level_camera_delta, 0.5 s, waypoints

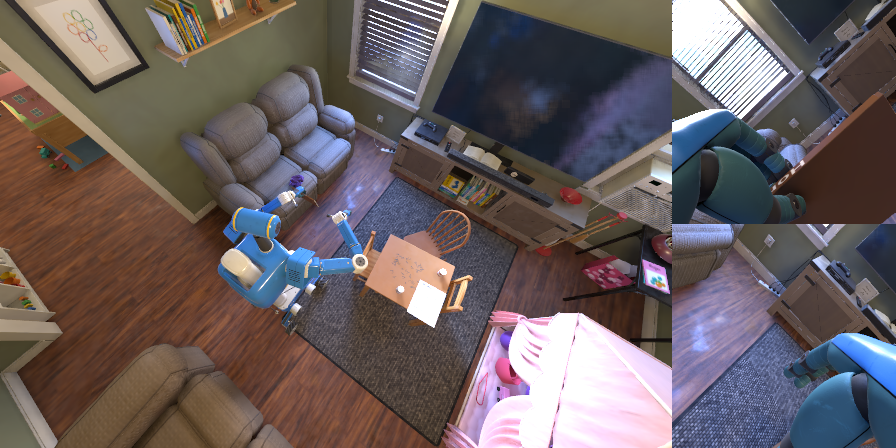R 100 1468 790, 0 100 0, 56 0 83, 96, tips 15 -12 123, 21 106 124, 4 106 125. L -212 1425 980, 21 93 31, -52 37 -77, 2, tips 14 -38 124, 21 -56 124, 4 -56 125. Base. Camera 2292, 2 89 46, 100 -3 0

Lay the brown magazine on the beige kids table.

R500500498500500500500t500500500 L500499498500500500498t501489496i500508496m501506497 B431494503
